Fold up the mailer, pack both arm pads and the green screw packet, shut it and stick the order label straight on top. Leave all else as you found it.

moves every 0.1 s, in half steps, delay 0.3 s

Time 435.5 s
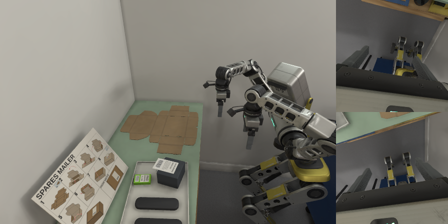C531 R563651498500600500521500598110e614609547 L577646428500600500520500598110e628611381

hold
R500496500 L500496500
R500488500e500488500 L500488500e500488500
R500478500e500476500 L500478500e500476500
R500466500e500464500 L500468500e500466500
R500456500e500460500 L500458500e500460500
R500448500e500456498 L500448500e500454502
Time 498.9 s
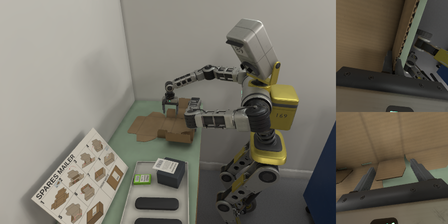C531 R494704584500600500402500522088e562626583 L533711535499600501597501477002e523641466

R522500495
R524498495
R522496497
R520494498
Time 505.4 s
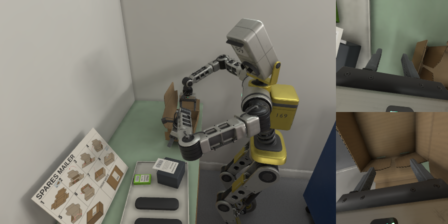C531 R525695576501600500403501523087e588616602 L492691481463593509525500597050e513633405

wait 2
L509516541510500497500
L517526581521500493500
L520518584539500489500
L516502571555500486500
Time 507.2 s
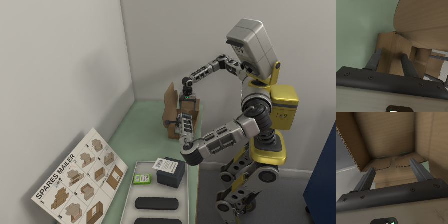C531 R525695576501600500403501523087e588616602 L502697521476579557522448582050e516650418

L495538495465500508500
L495532493474500505500
L495520495486500504500
hold
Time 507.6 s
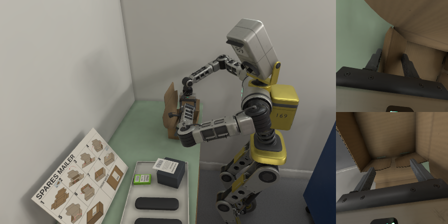C531 R525695576501600500403501523087e588616602 L502704522466592521525487596050e514645439

hold
hold
hold
hold
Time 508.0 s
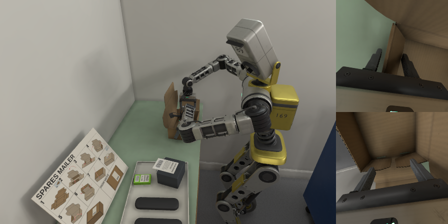C531 R525695576501600500403501523087e588616602 L502708521463593510525499597050e515645445

L498504502
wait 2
L495506491498500500460
L494506483498500500460
L494508485500500498460
L495510495500500498490
R506528503497500492500 L498512500500500500494
L498512502500500500494
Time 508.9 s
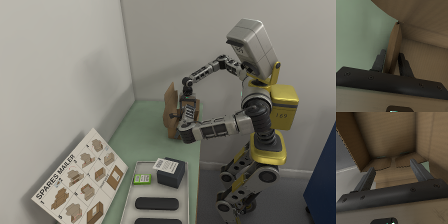C531 R525695576501600500403501523087e588616602 L501709519463592510525500597020e515646443

L498510504500500500495
hold
hold
hold
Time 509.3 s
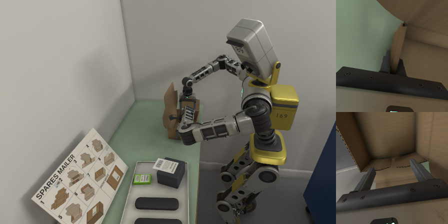C531 R525695576501600500403501522087e587616602 L501710518463593510526500597009e515646442

hold
L498514502500498498508
L498518502
L498524500500500498508
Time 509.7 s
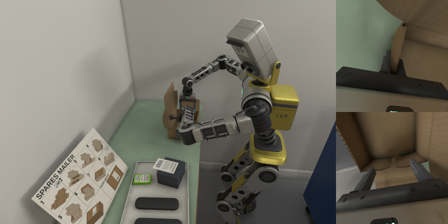C531 R525695576501600500403501522087e588616602 L501710518463593510526500597008e515646442

L498530500
L498534500
L498536500
hold
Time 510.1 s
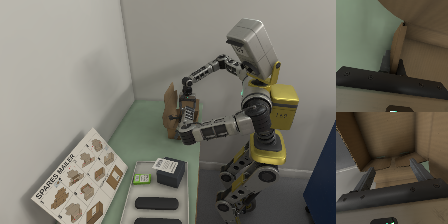C531 R525695576501600500403501522087e587616602 L501711518463593510526500597009e515647442

hold
L496522502500500504508
L496516502
hold
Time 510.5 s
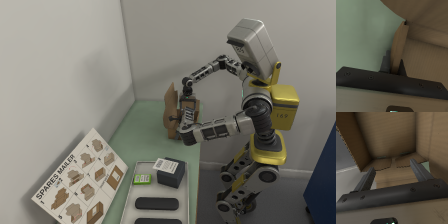C531 R525695576501600500403501522088e587616601 L501712518465593509525500597010e516647442

L496514502
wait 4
R505476505498508496463
R503428510496520498500
R499404522495540507500
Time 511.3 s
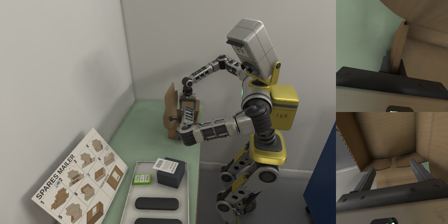C531 R525695576501600500403501522087e587616602 L501712518465593509525500597009e516647442

R500418536493556511500
R501444546491564513500e554484514
R502464548492564515500e552494512
R502482550492564515500e550502510
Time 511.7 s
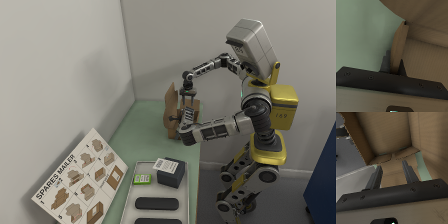C531 R526682578499600497407500537050e593613603 L501712518465593509525500597009e516647442

R500496554492564515500
R500506554492564515500
R500510554494564515500
R503512556494564517500
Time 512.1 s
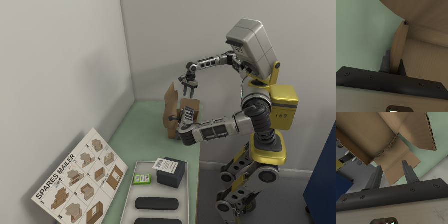C531 R527673590484599495440495580050e607612607 L501712518465593509525500597009e516647442

R503514558494564517500
R501524560492564515500
R499538559494560515500
R494570551495544511500
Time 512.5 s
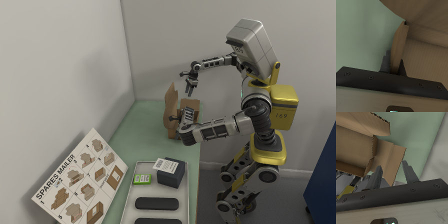C531 R527674600473596499479495598050e613614607 L501712518465593509525500597009e516647442

R491594539497524506500e480514498
R493568523498510502500e482508500
R495526507e494502499
Re500500500
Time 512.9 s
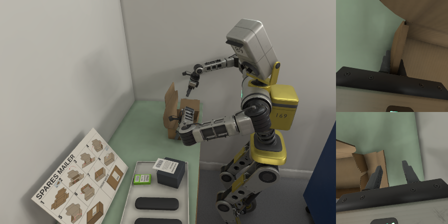C531 R527683612464593508521499598050e617617608 L501712518465593509525500597009e516647442

hold
R495504493
R487516459492500503500
R479526426478500505500
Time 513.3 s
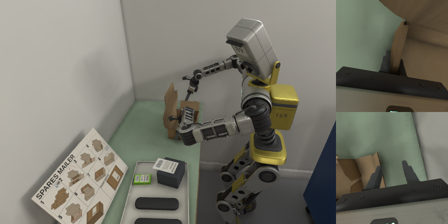C531 R526691615464593509525500597050e615618608 L501712518465593509525500597009e516647442

R479516422461500509500
R482500432445500514500
R482494436440500517500
R480496434442500517500
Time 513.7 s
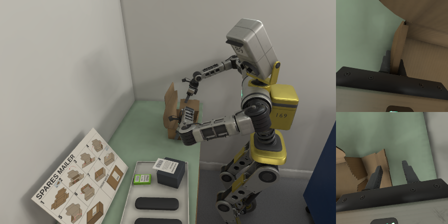C531 R524694607462592502525508597050e613619607 L501712518465593509525500597009e516647442

R478500432447500514500
R480506432457500511500e484520498
R484516429472498505500e482510498
R487532423490494497500e471512497
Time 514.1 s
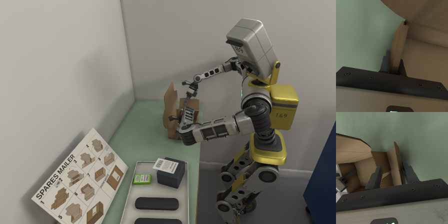C531 R520693590451579462521553582050e613624607 L501712518465593509525500597009e516647442

R491550425513492488500e459500497
R494506503500500498500 L496504502500500498500
R497504508488500501493
R495506505490500503490
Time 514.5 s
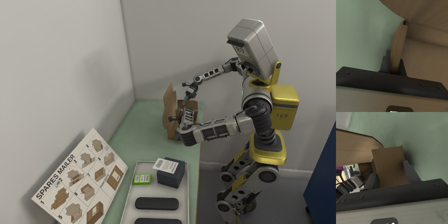C531 R517690585445572457520561576055e613623607 L500712516465593508524501597010e515647441

R499500488494498501505
R502502496496500500509 L500504502
L500504504
hold
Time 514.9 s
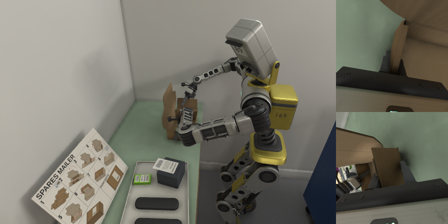C531 R516690585446574459521558578041e612623607 L500712516466594508524501597009e515647441

hold
R515486526507498495500
R528470553517496490500
R530458565525496487500
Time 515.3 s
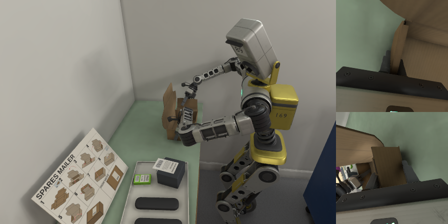C531 R516690585446573458520560578050e612623607 L500712516466594508524501597009e515647441

R526456563531498488500
R520458566535500488500
R518462570537500490500 L500504500
R519474576537500490500
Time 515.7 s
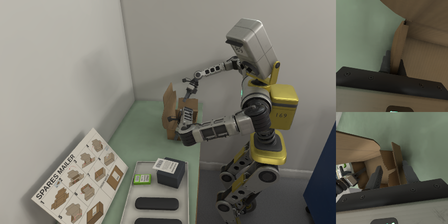C531 R521685594451580465522550584050e616620608 L500712516466594508524500597009e515647441

R519486574533500490500
R512496549519500494500
R504500518
hold
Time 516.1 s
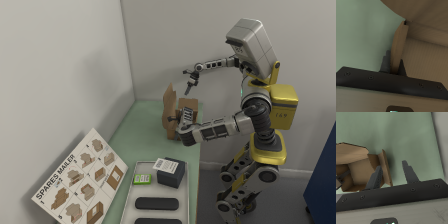C531 R525677609458590488525524594050e619617608 L500712516466594508524500597009e515647441

hold
hold
hold
R502500498
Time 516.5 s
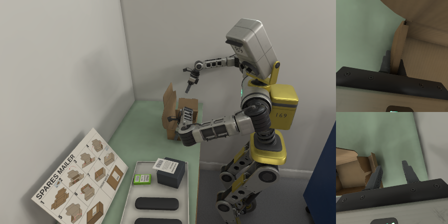C531 R527676615460592496525515596050e619617608 L500712516466594508524500597009e515647441

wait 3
R494530497498500500500
R489562493496498500500e482504500
R489578491496498500500e478508503
R488572487496500502500e478510501
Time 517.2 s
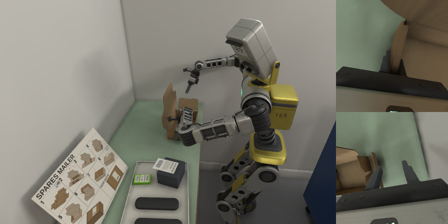C531 R527676615460592496525515596050e620617608 L500712516466594508524500597009e515647441

R486554463492500503500
R483532442486500504500
R481514426475500507500
R481502422465500510500
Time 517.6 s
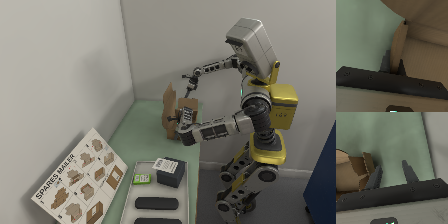C531 R525690613460591493524518595050e615619608 L500712516466594508524500597009e515647441

R481494426459500511500
R481494428455498511500
R483502427455498511500
R484506429461500509500
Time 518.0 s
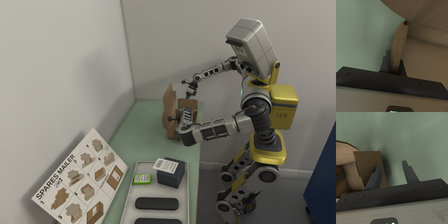C531 R521694598455587477523536591050e613621607 L500712516466594508524500597009e515647441

R487510439476500505500
R488512451496498500500e480500498
R492520463523498493500
R494524468545498487500
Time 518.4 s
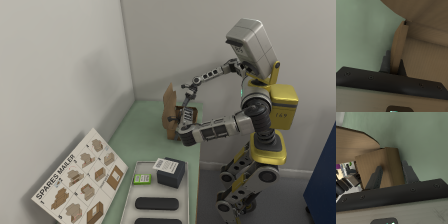C531 R517694583449571452519564575050e611626607 L500712516466594508524500597009e515647441

R498528480554498484500e443452495
R497530490557500485500e432450486
R498534496553500488500e434476484
R498536502547500488500e446508486
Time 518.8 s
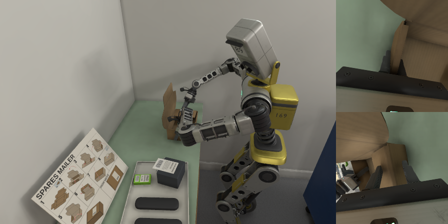C531 R515697574452579461521553582050e606623607 L500712516466594508524500597009e515647441

R499536506539500489500e456520485 Le500500502
R501532510531500492500
R501522508520500496500
hold
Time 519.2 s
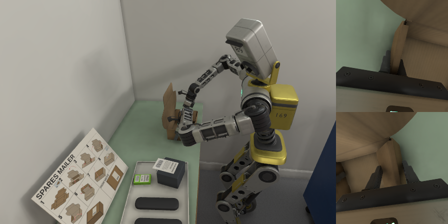C531 R515705573461592497524513596050e591619603 L500712516466594508524500597009e515647441

R500504504
hold
hold
R500500502500500500460
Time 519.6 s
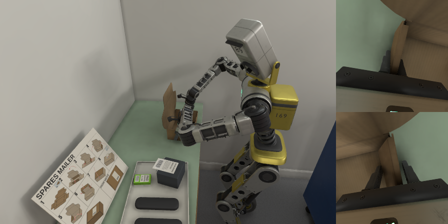C531 R515708574463593508524501597050e588620602 L500712516466594508524500597009e515647441

R501502512500500500460
R504504520500500500460
R504506514500500500476
R502512504
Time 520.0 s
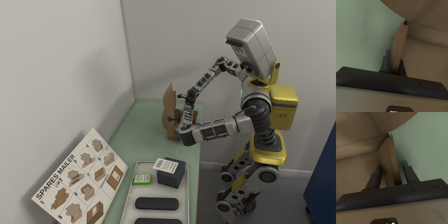C531 R515708574463593508524502597048e588620602 L500712516466594508524500597009e515647441

R500516498 L496506498
R500520498
R500522498
hold
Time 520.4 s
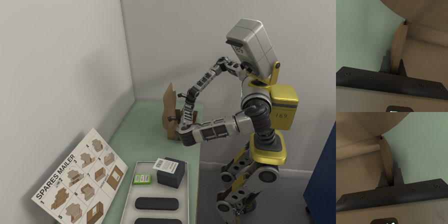C531 R515708577463593509524501597009e589620602 L500712516466594508524500597009e515647441

hold
R500526500498500500508
R500532502
R500538502498500500508
R502532502
R504530502 L498506500
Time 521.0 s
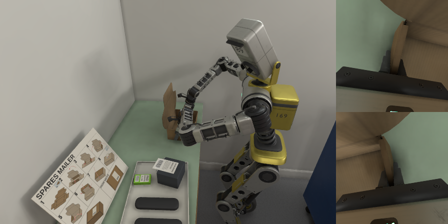C531 R515708577463593509524500597010e589620602 L500712516466594508524500597009e515647441

R504532502
hold
R502528502
R502522502
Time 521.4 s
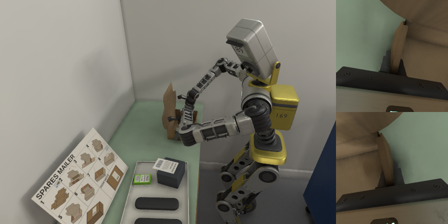C531 R515712577464593508524501597010e588622602 L500712516466594508524500597009e515647441

R502516502
R502514502
hold
hold
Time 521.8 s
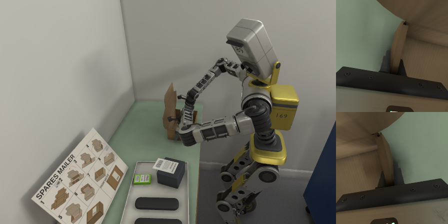C531 R515712577464593508524501597010e588622602 L500712516466594508524500597009e515647441

R498502502500500500500
hold
hold
hold
R500500500500500500500
